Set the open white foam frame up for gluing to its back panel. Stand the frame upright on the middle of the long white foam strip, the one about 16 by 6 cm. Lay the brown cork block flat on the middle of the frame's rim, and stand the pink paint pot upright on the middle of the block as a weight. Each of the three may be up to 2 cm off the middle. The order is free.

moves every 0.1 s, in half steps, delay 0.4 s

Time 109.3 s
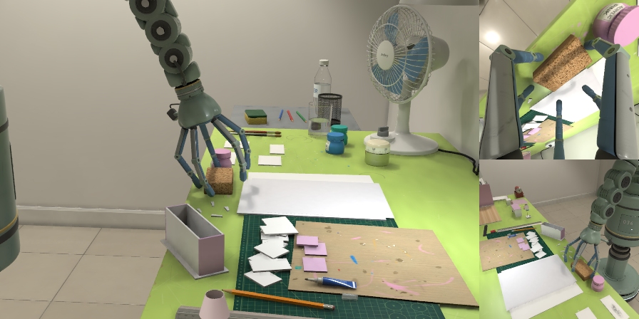C517 R493609559536593500593465487108t500441691i579474692m536549691r464549691l440481696e438491560

Rt500494499i494502500l517506496
Rt500491499i489504500l520507495
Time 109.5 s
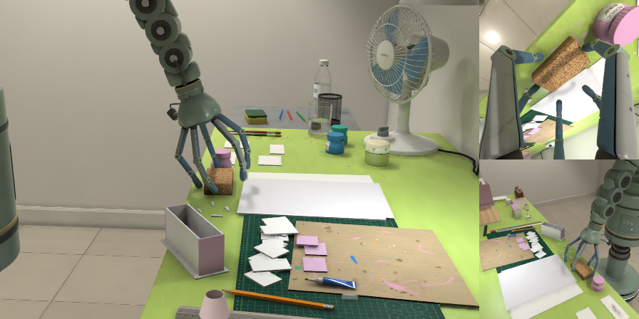C517 R493609559536593500593465487108t500441691i576475692m536549691r464549691l452484696e438491560

Rt500491501i485505502l521507495
Rt500491502i479507503l521507494
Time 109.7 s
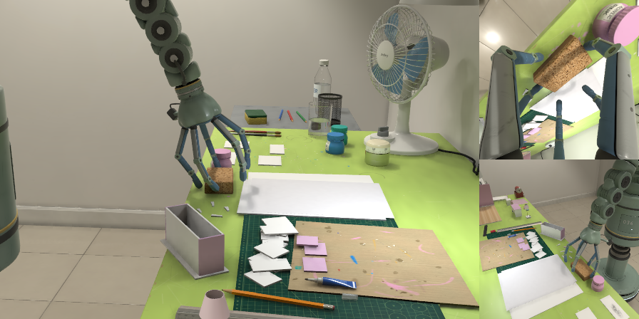C517 R493609559536593500593465487108t500441691i579474691m536549691r464549691l460487694e438491560

R500498500i477507503
R501478497
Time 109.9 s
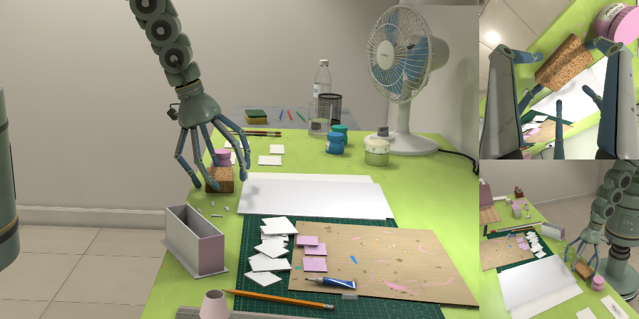C517 R493609559536593500593465487109t500439690i582473690m536549691r464549691l465489693e438491560

R501454490
R501428474499496498500t500508499i485505503l504501497
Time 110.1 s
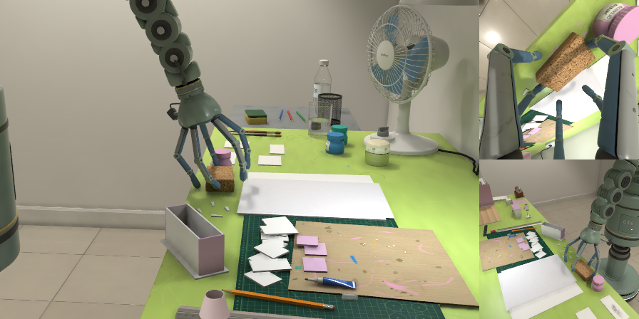C517 R493609559535593500593465487110t500437691i584473689m536549691r464549691l467489693e438490560

R499416456500490500500t500508499i479507504l506502496e481428456
R495426433499486503500i478507503e491432431
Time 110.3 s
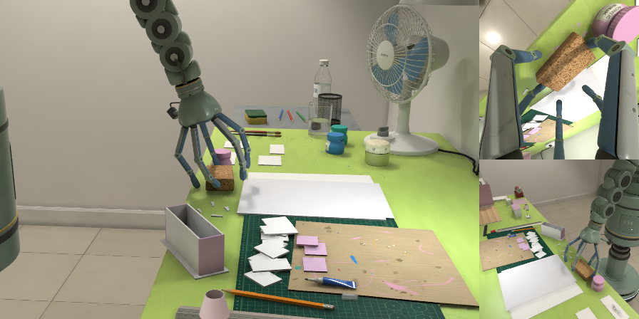C517 R493609559535594500593465487113t500433692i584473689m536549691r464549691l467489693e438490560

R495444414498484501500i477507503l515505496e500442407
R496466400498484501500i477507502l521507495e509458390
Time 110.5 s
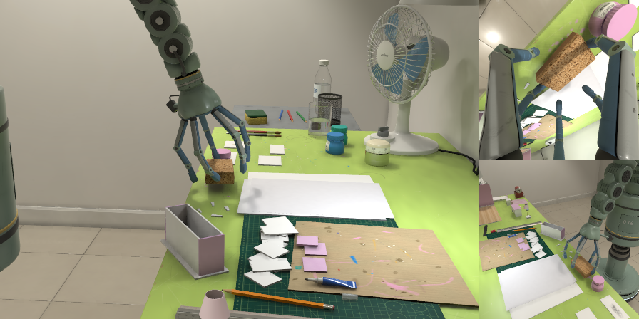C517 R493602558536593500593465487115t500429692i584473689m536549691r464549691l467489693e437486559

R495478394500482500500l521507495e509474383
R494488392499482503500e505482380
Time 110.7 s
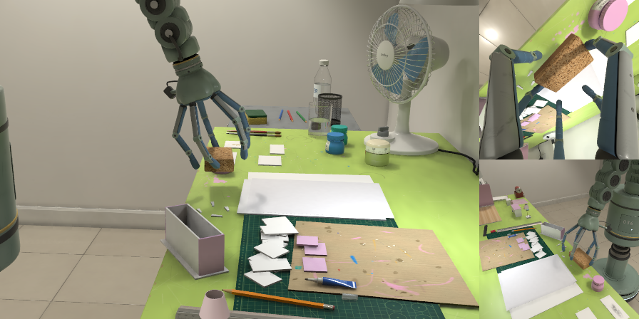C517 R493593552536593502593464491110t500437691i579474691m536549691r464549691l462488692e435479554

R494492392498482501500e503492380
R497492393498480501500e498496383
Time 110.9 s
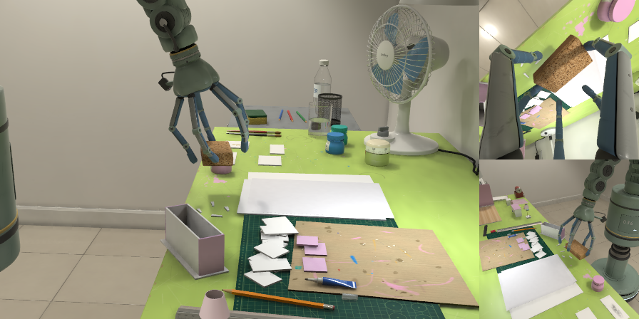C517 R492588543536593504593465497110t500437691i578475691m536549691r464549691l461487692e435472544

R494494392498480501500e492500386
R496492391500482500500e488502391
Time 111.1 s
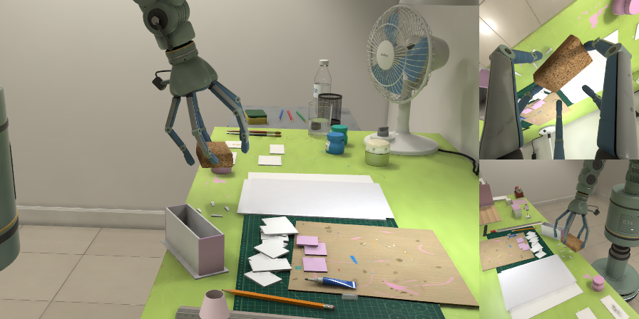C517 R491586531535593507594465504110t500437691i578475691m536549691r464549691l462488692e436469531

R496492391499482498500
R495496394499482498500
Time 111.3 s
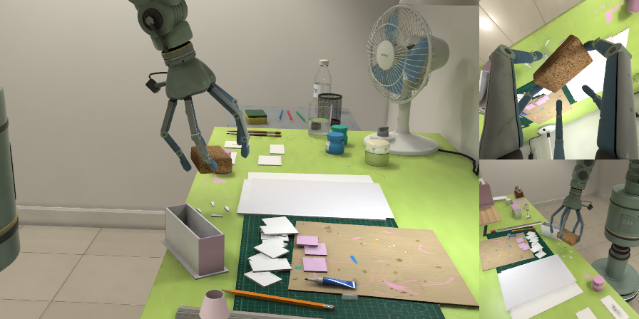C517 R490586520534594509593465510110t500437691i578475691m536549691r464549691l462488692e436468517

R498498394499484498500
R496506395500488500500
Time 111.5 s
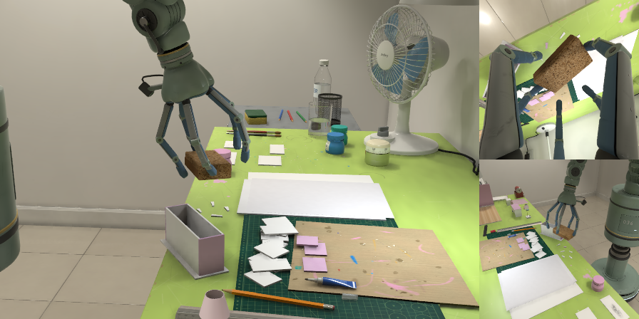C517 R490585509533594511592465518110t500437691i578475691m536549691r464549691l462488692e434468504

R496514404498492501500
R496522428498496501500
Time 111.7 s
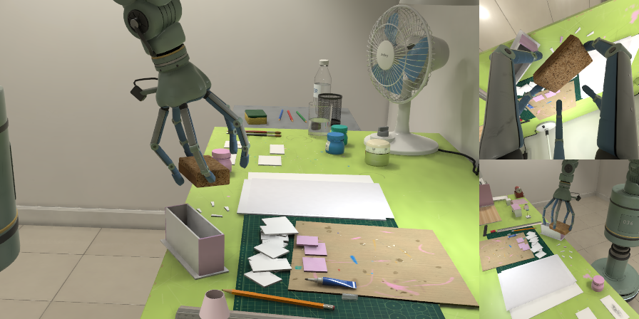C517 R489584500533593513591465522110t500437691i578475691m536549691r464549691l462488692e432468492

R498526454
R500516477
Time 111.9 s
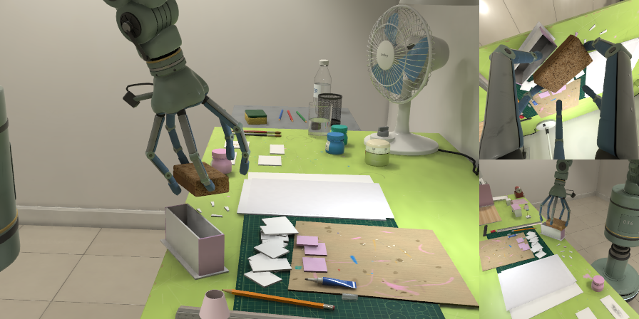C517 R488584489533593516589464528110t500437691i578475691m536549691r464549691l462488692e430470482

hold
hold
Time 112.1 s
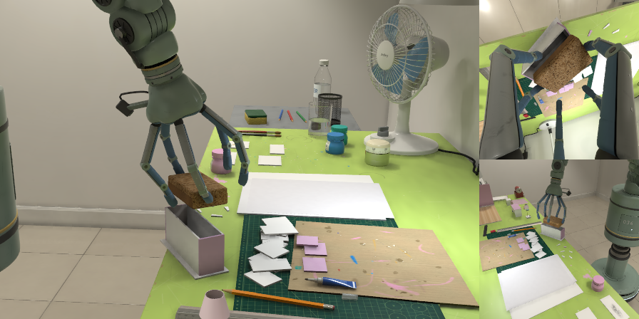C517 R487586476531593517588465532110t500437691i578475691m536549691r464549691l462488692e429473474

hold
R496508505503502501500
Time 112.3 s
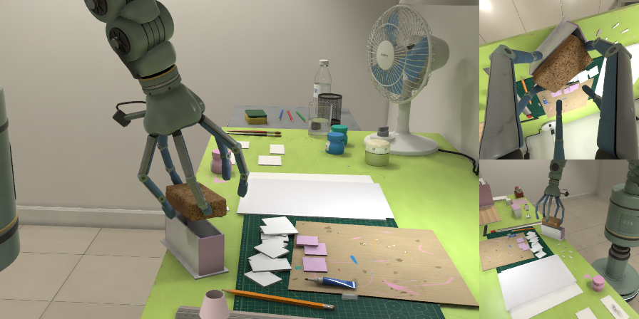C517 R487589472532593517588464532110t500437691i578475691m536549691r464549691l462488692e429476470

R491516508504502502500
R492522507504502502500
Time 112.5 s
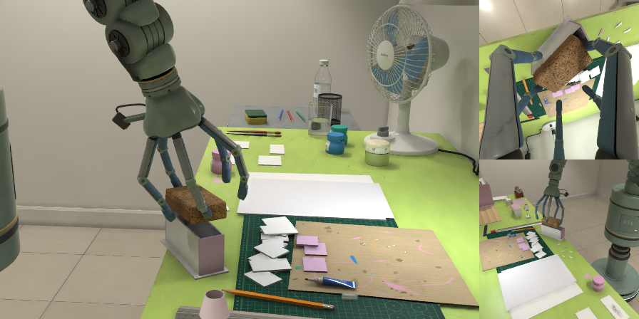C517 R487589472532593517588464532110t500437691i578475691m536549691r464549691l462488692e429476469

R498520504
R500514500
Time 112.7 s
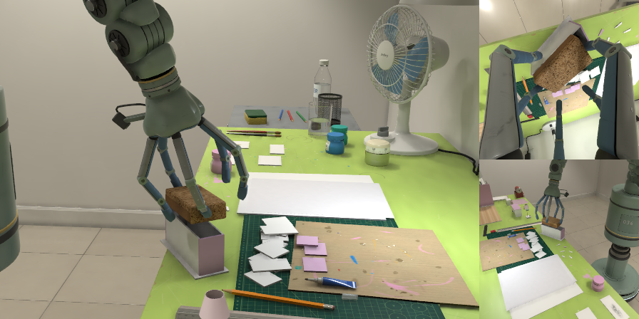C517 R487589472532593517588464532110t500437691i578475691m536549691r464549691l462488692e429476469

hold
hold
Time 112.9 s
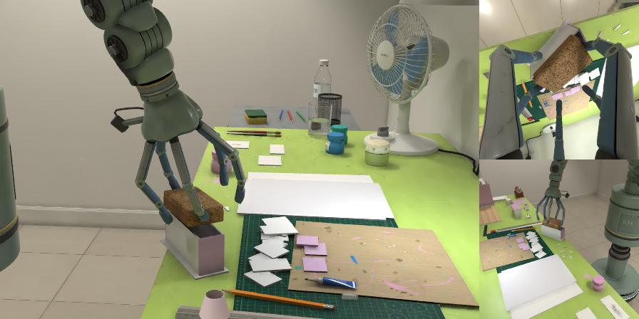C517 R486591473531593518589465530110t500437691i578475691m536549691r464549691l462488692e429477469

Rt500488500i504499501m509513500r491513500l489497500
Ri501500502m508512500r492512500l483494500
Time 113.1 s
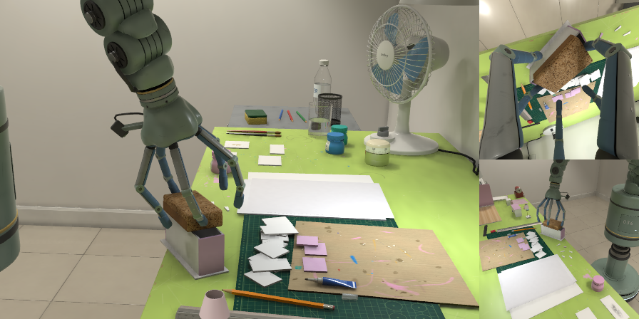C517 R486593473531593518589465530110t500437691i578475691m536549691r464549691l462488692e429479468

Ri499500503m508511500r492511500l482494500
Ri504499501m506508500r494508500l491497499
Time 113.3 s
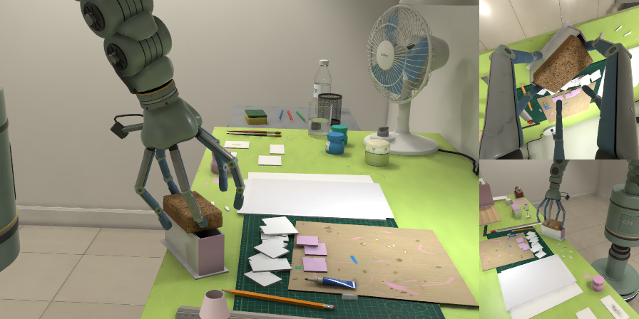C517 R486593473531593519589465530110t500437691i578475691m536549691r464549691l462488692e430480468

Ri508497499m505507500r495507500l503501499
Ri510497498m505507500r495507500l507502500
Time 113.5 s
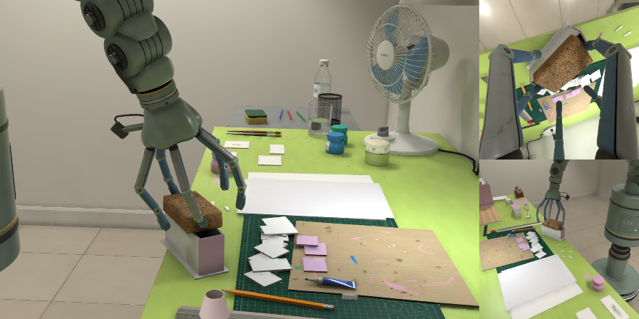C517 R486593473531593519589465530126t500430692i580474692m541556692r459556692l458486692e430480468

Ri509497498m505506500r495506500
Ri506498499m504506500r496506500
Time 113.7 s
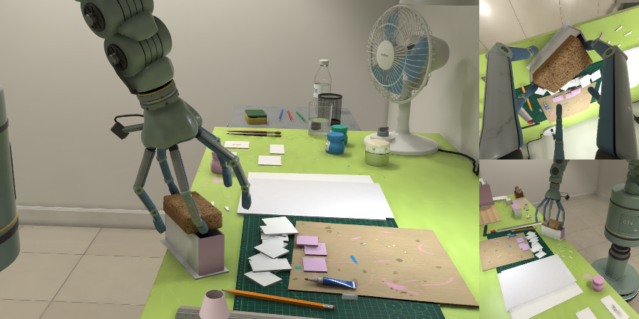C517 R486594473531593518589465530139t500425691i580474693m545562692r455562692l445482692e430480468

Rm504506500r496506500
Rm504506499r496506499
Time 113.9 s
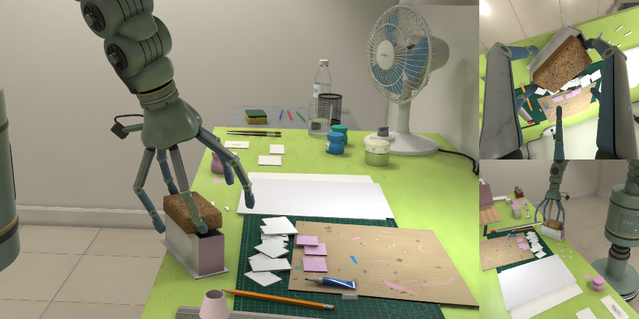C517 R486594473531593518589465530147t500425691i585472693m549567692r451567692l447483691e430480468

Rm505506499r495506499
Rm505506499r495506499
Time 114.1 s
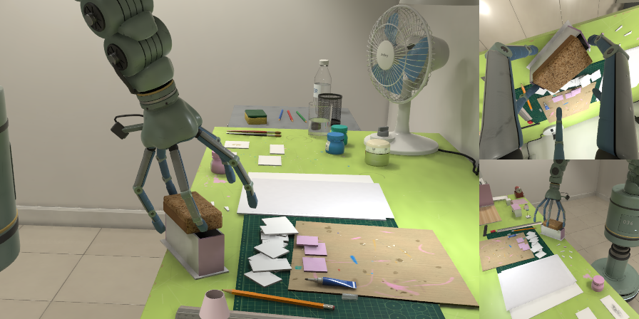C517 R486594473531593518589465530155t500425691i591470692m552571692r448571692l451484691e430480468

R500496500t500501500m504506499r496506499
R496476498m503504499r497504499
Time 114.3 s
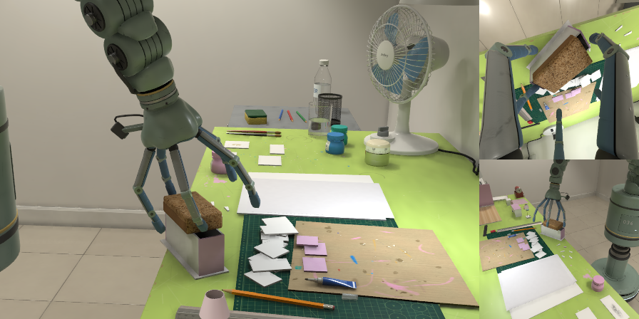C517 R486594473531593518589465530160t500425691i593470691m554574692r446574692l451484691e430480468

R490452499
R487434517500498500500
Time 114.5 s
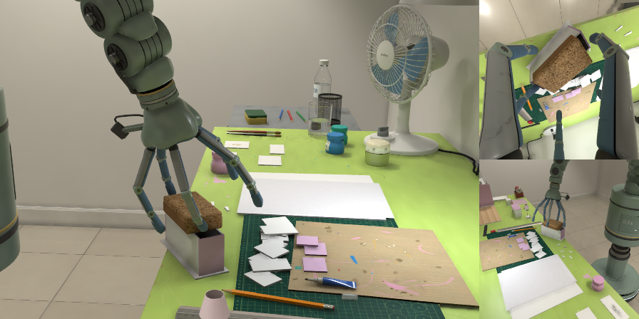C517 R486594473531593518589465530168t500425691i593470691m558579691r442579691l451484691e430480468

R488428535500496500500t500501500
R491452528
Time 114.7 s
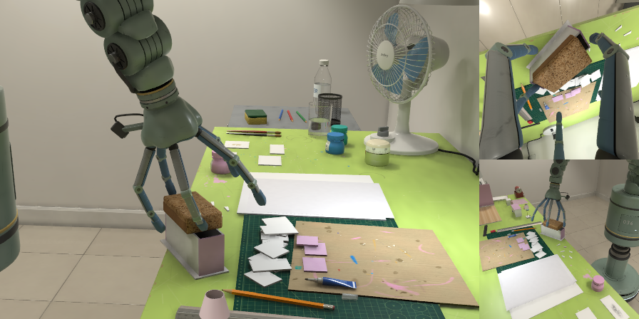C517 R486593473531593518589465530174t500426691i593470691m561583690r439583690l451484691e430479468

R496484512t500501500
Rt500501500
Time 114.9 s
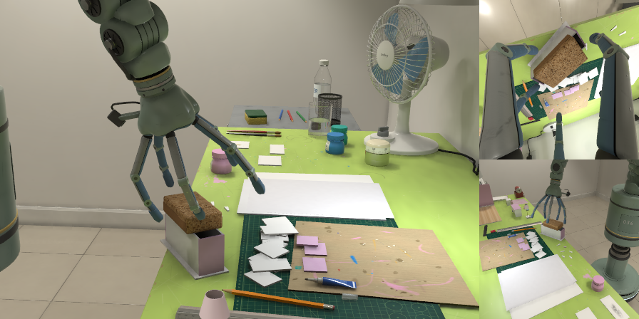C517 R484587473531593518589465530176t500426691i593470691m561584690r439584690l451484691e427476469

Rt500501500
R501500506500498500500t500492500i497501500m496494502r504494502l503501500
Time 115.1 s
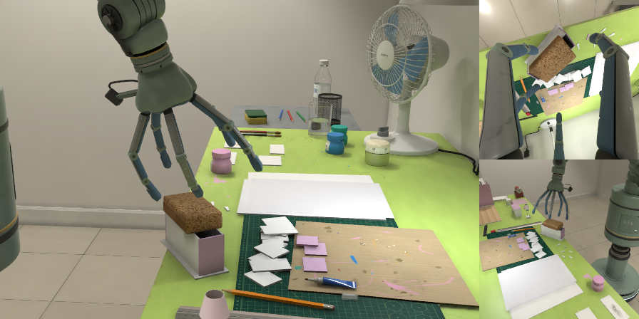C517 R483579477531593518588465531176t500426691i593470691m561584690r439584690l451484691e425469472

R502496543498492497500t500498500i492503500m493490502r507490502l505502500
R501492583497486495500t500503500i489504500m491488501r509488501
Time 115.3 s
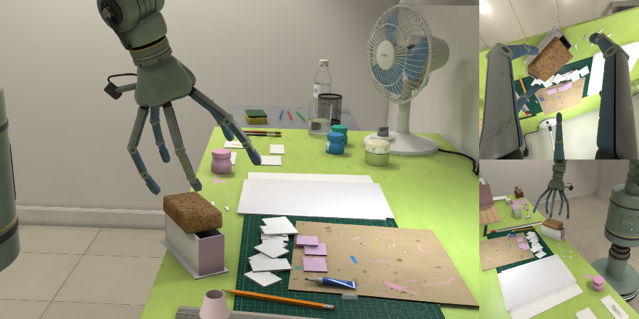C517 R483579478531593518588465531175t500427691i593470691m561584690r439584690l451484691e424467473

R499498603496484493500i489504500m493490500r507490500l505502500
R505506602496482493500i489504500m494491500r506491500l504501500
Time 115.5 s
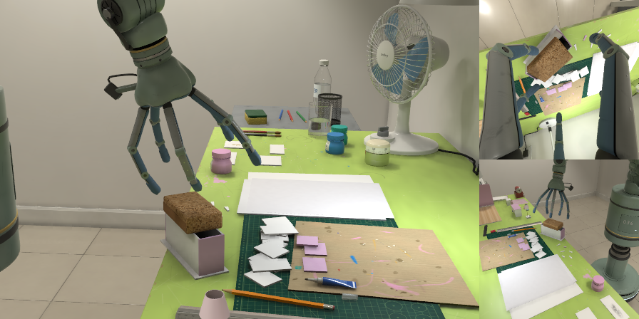C517 R483579478531593519588465531175t500427691i593470691m561584690r439584690l451484691e424467473

R504510605496480493500t500502500i489504500m493491500r507491500
R506508604495480491500t500504500i489504500m493491500r507491500l502501500
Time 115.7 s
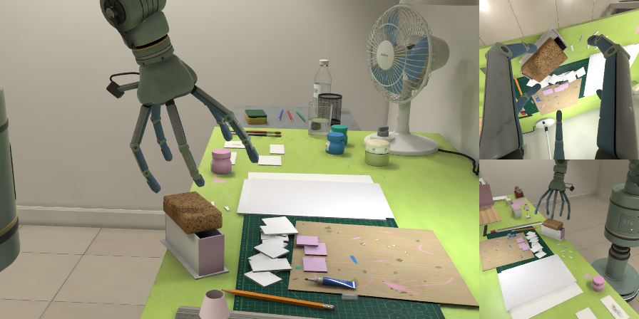C517 R484578484531593519586464535164t500423691i587472692m555576692r445576692l455485692e424467475

R502510606496480493500t500506500i489504500m493491500r507491500
R504510605496480493500t500507500i489504500m493491500r507491500
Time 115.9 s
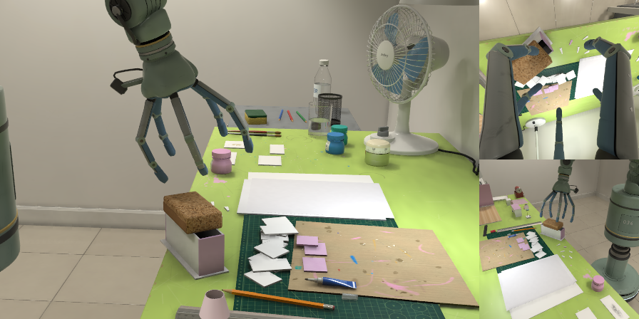C517 R484578495532593519583463541150t500428691i579474692m551570692r449570692l457486692e425465482

R505510602493478492500t500508500i489504500m493491500r507491500
R505510602493478492500t500508500i489504500m493491500r507491500
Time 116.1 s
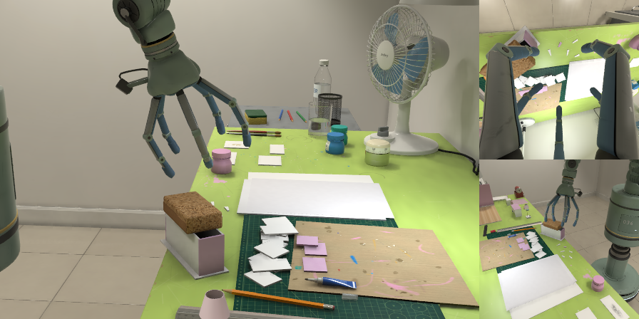C517 R485579506533592519579462548139t500429691i572477692m546564692r454564692l459487692e426465489

R501512604495478491500t500508500i489504500m493491500r507491500
R501512604495478491500t500507500i489504500m493490500r507490500
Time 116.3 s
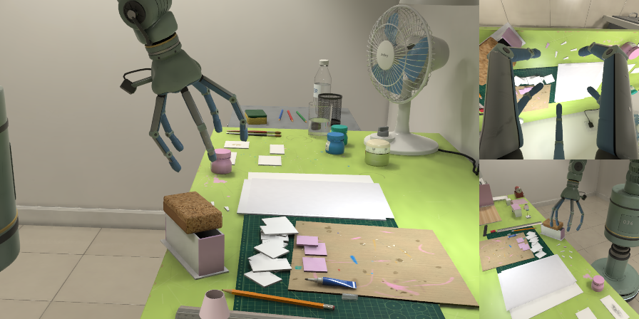C517 R485580518534592520574461554127t500433691i565479691m542558692r458558692l460487692e428465496

R503510603495478491500t500509500i489504500m493490500r507490500
R504510605495480491500t500512500i495502500m493490500r507490500
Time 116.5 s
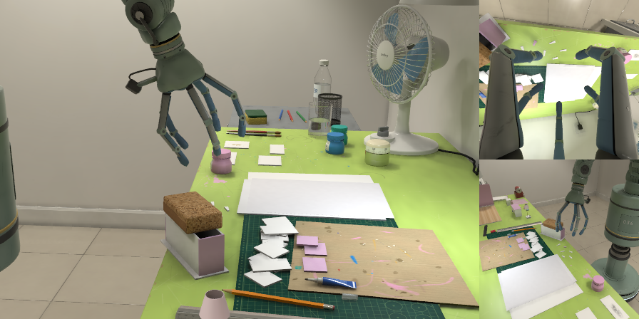C517 R486581529535592519568461561114t500439691i558481691m538552692r462552692l460487692e430465505

R503512603495480491500t500510500i495502500m497496500r503496500
R505516602495480491500t500505500m497496500r503496500
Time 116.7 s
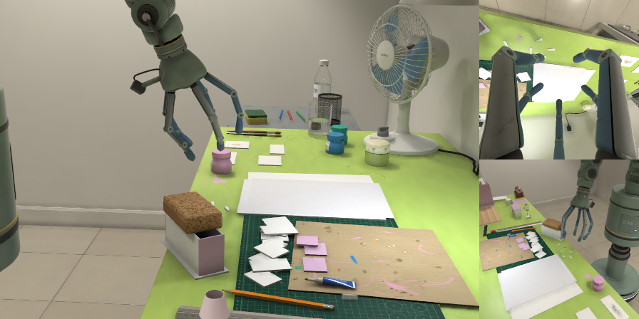C517 R486582537536591520564461566104t500443691i552483691m534547692r466547692l460487692e432466513

R507524601495482491500i495502499m497496499r503496499l504501499
R506530599496482493500t500506499i489504498m492490498r507490498l511503498
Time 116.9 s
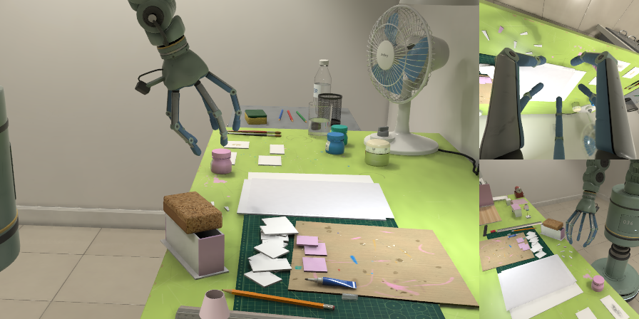C517 R487584551537591521556461573086t500450691i544486692m529540692r471540692l460487692e433467522

R504534596496484493500t500501500i501500500m500499500r500499500l499500500
R503536587496486493500i504499501m502503501
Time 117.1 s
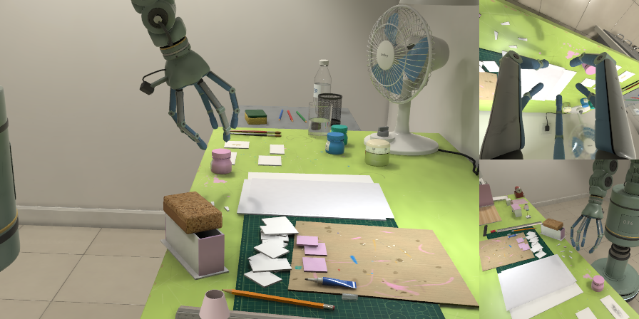C517 R488585562538590521549461578076t500457691i542486692m526536692r474536692l460487692e434468532

R500534567
R503524545
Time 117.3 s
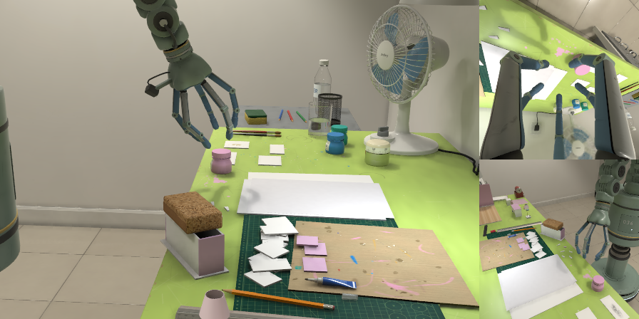C517 R489588573539590521543462582071t500457691i539487691m524533691r476533691l462488691e434471542

R502512522502498499500
hold
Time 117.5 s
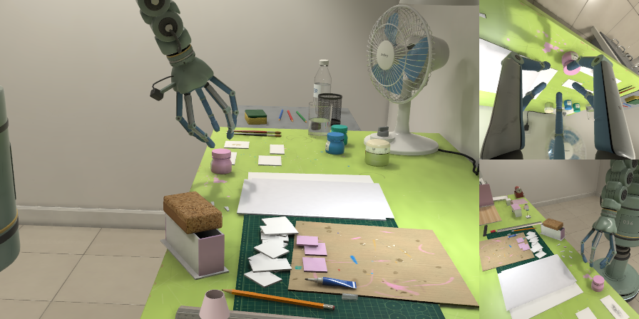C517 R489591583539589522537463585065t500460691i537488691m522531691r477531691l464488691e435475552

hold
hold
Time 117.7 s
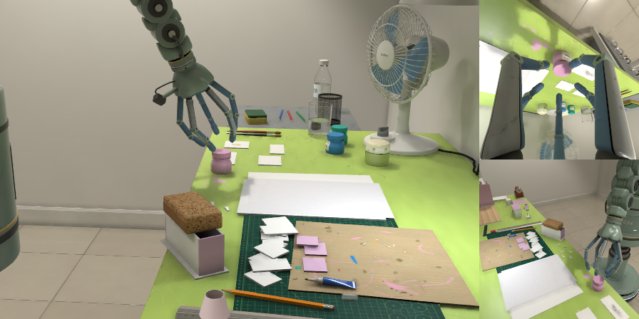C517 R490595590540589522535463586070t500458691i540487691m525534692r476533691l460487691e435479560

R500502500
R500506500
